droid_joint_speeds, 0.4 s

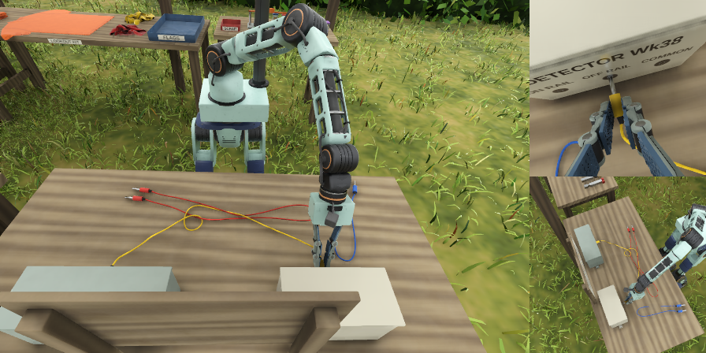R joints -46 58 -33 77 25 31 16, 682 260 68, 42 -3 -91, -6 -100 0, 14. Torso joints 396. Base. Camera 985 44 697, -69 10 -71, 8 99 6

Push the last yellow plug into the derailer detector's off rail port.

[0.02, 0.02, 0.00, -0.04, 0.00, 0.02, 0.00, 1.00, 0.000, 0.000, 0.000, 0.000]
